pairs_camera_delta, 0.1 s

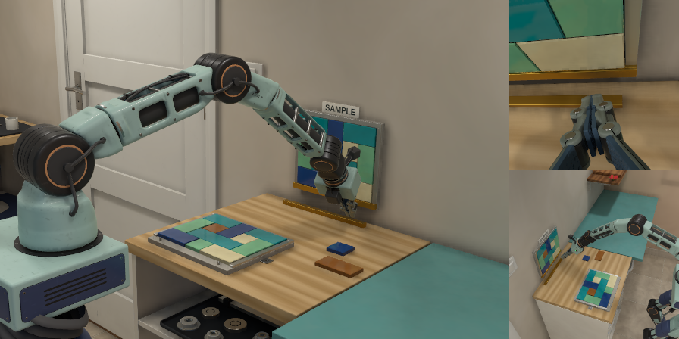R 249 106 1772, 31 51 80, 89 15 -44, 0. Base. Camera 640, 2 -96 -28

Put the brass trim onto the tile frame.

position x=+12 y=+7 z=+21 grip=+1
